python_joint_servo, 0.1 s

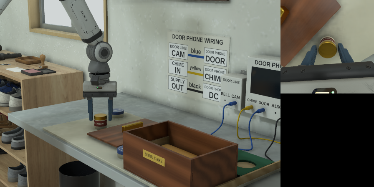R joints -10 34 118 0 28 -60, 513 79 49, -1 -1 -100, -94 33 0, 53. Torso joints 574. Base. Camera 138 -1320 479, 34 91 -24, 94 -35 0
arm.servo_j([-0.174, 0.598, 2.063, -0.008, 0.486, -1.050])
arm.gripper.move(0.053)
torso.move(0.574)
base.move(0.000, 0.000, 0.000)

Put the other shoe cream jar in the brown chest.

arm.servo_j([-0.174, 0.606, 2.065, -0.009, 0.475, -1.048])
arm.gripper.move(0.052)
